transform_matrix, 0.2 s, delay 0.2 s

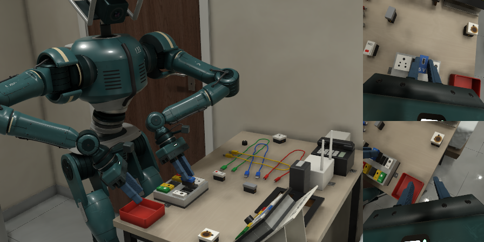R 403 -205 127, 37 44 -82, 76 -65 -1, 50. L 373 27 88, 57 12 -81, 19 -98 -1, 20. Base. Camera 1262 -824 691, -69 65 -32, 70 71 -6
right matrix: 0.532 0.763 0.366 0.403 0.621 -0.646 0.443 -0.205 0.575 -0.008 -0.818 0.127; gripper: 0.050
left matrix: 0.800 0.191 0.569 0.373 0.150 -0.982 0.118 0.027 0.581 -0.009 -0.814 0.088; gripper: 0.020
base: 0.000 0.000 0.000

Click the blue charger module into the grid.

left matrix: 0.801 0.190 0.568 0.373 0.150 -0.982 0.117 0.028 0.580 -0.009 -0.815 0.088; gripper: 0.000
